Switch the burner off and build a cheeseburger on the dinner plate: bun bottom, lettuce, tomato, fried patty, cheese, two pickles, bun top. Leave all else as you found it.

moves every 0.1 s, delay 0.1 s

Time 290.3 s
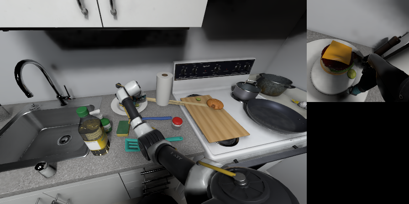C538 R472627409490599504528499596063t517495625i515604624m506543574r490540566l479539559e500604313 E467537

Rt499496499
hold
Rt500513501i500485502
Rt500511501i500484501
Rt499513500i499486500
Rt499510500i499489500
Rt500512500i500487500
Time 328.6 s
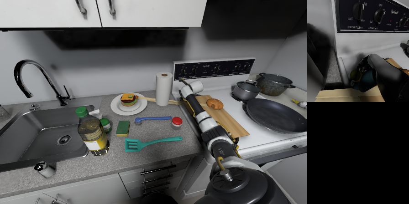C538 R558628429469593521553499585027t515517625i515576626m506544574r490540566l479539560e567601318 E467537

hold
R499499498t500501500i500499500
R498501499
R498503499
R499502499
hold
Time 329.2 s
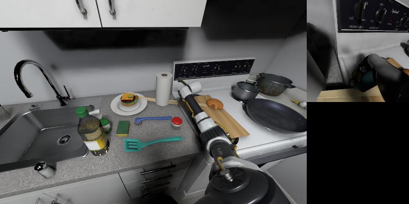C538 R557629429469593521553499585026t515518625i515575626m506544574r490540566l479539560e566602318 E467537

R500499498
Rt500505500i500495500
hold
Rt500505500i500495500
Rt500505500i500494500
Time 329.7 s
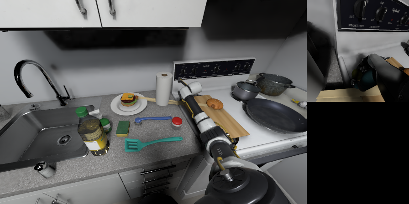C538 R557630429469593521553499585021t515521625i515572626m506544574r490540566l479539560e566602318 E467537

Rt500505500
Rt500503499i500496499m500500499r500500499
Rt500504499i500496499l500500499
Rt500505499i500496499m500500498r500501498
Rl500500498
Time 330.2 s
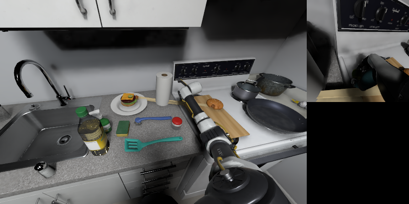C538 R557630429469593521553499585018t515523625i515569626m507544574r490540566l479539559e566602318 E467537

hold
Rr500500499
hold
hold
R500497498
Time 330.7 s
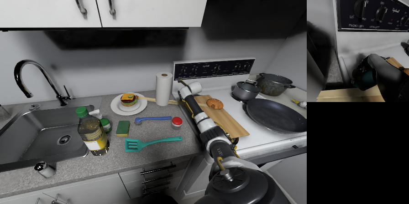C538 R557630429469593521553499585017t516524625i515568625m507544572r490540564l479539557e566602318 E467537

R500495498
R501493498
R501491497
R503489494
R505488491
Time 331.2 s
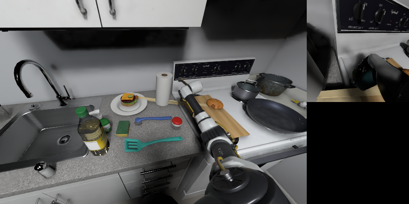C538 R558628428469593521553499585016t515525625i515568625m507544572r490540564l479539557e566602318 E467537

R507487489
R507489489
R505492492
hold
hold
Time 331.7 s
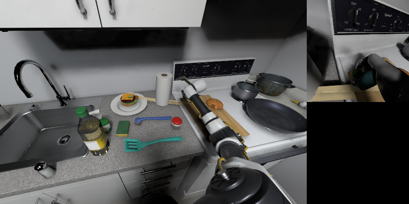C538 R561624425469593521553498585016t515525625i515568625m507544572r490540564l479539557e574599315 E467537

hold
hold
R496495495
R492492490
R487489486
R483488483
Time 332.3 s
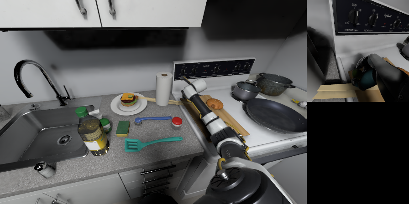C538 R560623424469593521553499585016t515525624i515568625m507544572r490540564l479539557e576599314 E467537

R478487481500499500500
R473488478500498501500
R468489474500498501500
R463489471499497501500
R459489470499497501500
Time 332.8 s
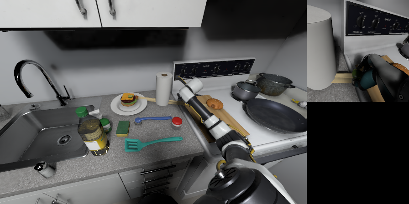C538 R548617413468592521552498585016t515525624i515568625m507544572r490540564l479539557e580600310 E467537

R457489471498497501500
R455488472498497501500
R454486475498497502500
R452486478498497502500
R451487482497497501500
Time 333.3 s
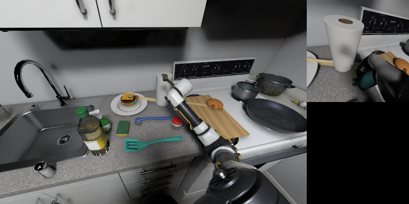C538 R526612399465592518548501588015t515525624i515568625m507544572r490540564l479539557e567610309 E467537

R449491489496497500500
R448495496496495498500
R448499505497493497500
R449502512498491496500
R450503518499490496500
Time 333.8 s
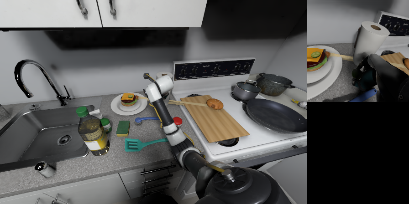C538 R501609395465593509541506591015t515525624i515568625m507544572r490540564l479539557e531616312 E467537

R451503521499488496500
R454503524500487497500
R455503526502487498500
R458503527503488499500
R459502526503488500500
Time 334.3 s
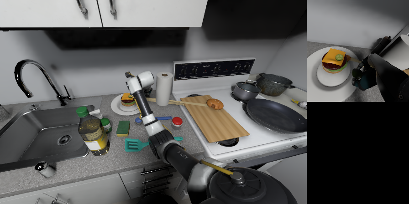C538 R477612406470595501521506598015t515525624i515568625m507544572r490540564l479539557e509606316 E467537

R462503524503488501500
R466504521503489502500
R471504518503491503500
R475504515503492503500
R479506512503494503500
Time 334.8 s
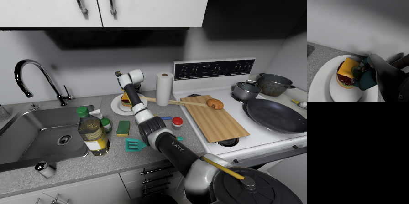C538 R458614418470595498501502600015t515525624i515568625m507544572r490540564l479539557e500591321 E467537

R484508508503495503500
R489510505502497502500
R493512503501498502500
R497510501
R500508499
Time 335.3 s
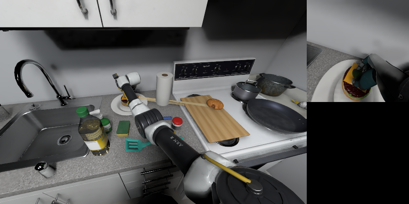C538 R450619422466594498492499600015t515525624i515568625m507544572r490540564l479539557e497583324 E467537

R500504498t500500499i501500500r500500501l500500501
Rt500496500i500504500m500500501r500500502
R500498498t500493500i500507500m500500502l500500502
Rt500494500i500507500
Rr500500501
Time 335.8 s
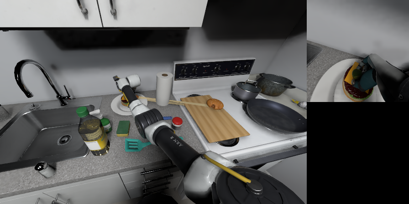C538 R449622422466594498492499600021t515521624i515572626m507543573r490540565l479539559e497584324 E467537

Ri500502500
hold
Ri500499500
hold
hold
R500495498t500499501
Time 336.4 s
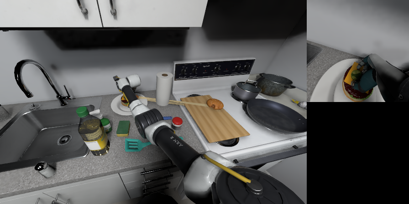C538 R449622422466594498492499600026t515518624i515576626m507544574r490540566l479539559e497584324 E467537

R500491498
R503482496501501499500
R506475493501503498500t500501500
R512472488501506497500
R518472482501509496500
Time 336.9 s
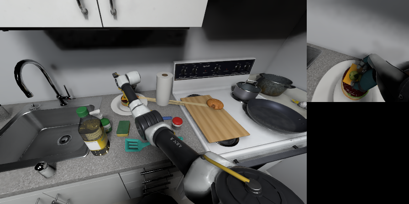C538 R451616422467594500494498600027t515517625i515575626m507544574r490540566l479539559e497585323 E467537

R528473475501513496500
R535473470501516497500
R541476467501518499500
R544480467501519501500
R547484467501519502500
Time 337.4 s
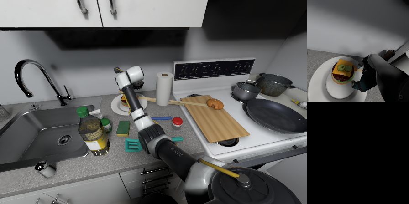C538 R468602409472595511521495598026t515518625i515575626m507544574r490540566l479539559e500599317 E467537

R549486469501519503500
R551489472502519505500
R552491475503517506500
R555492480505516506500
R556492486506515505500
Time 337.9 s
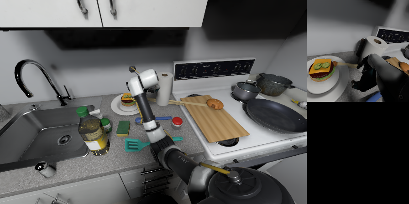C538 R493597396469592525551494586026t515518625i515575626m507544574r490540566l479539559e512612312 E467537

R557493493506513505500
R556494499507512504500
R556496503506511502500
R555499505505512501500
R553504506503514499500
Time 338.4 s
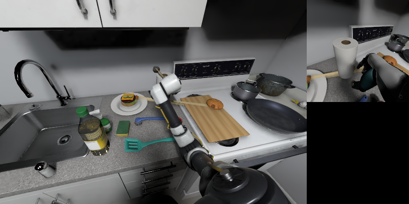C538 R522595396471586542569489571026t515518625i515575626m507544574r490540566l479539559e543617311 E467537

R552509505502516498500t500495500i500505500
R552513506501518497500t500483500i500517500
R551514507501519496500t500474499i500528499
R551513508500519496500t500476498i500523498
R551512510500519496500t500485498i500513498
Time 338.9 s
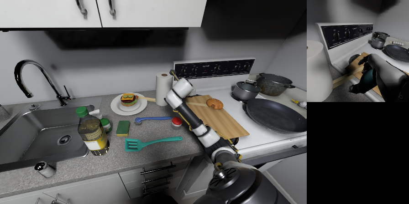C538 R550601400488585550587484547058t515498625i515599626m507544574r490540566l479539559e570609308 E467537

R552511512499519497500
R552509513499519499500
R553507513498518500500
R553507511497518501500
R554506509497517502500
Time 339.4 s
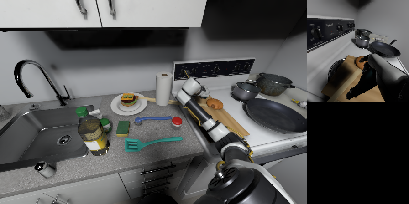C538 R578607407506587549597483517072t515488623i515606623m507544574r490540566l479539559e579602309 E467537

R554505507497517503500
R551506503498516505500
R547506500498516505500
R541506497498514505500
R534506496498512505500
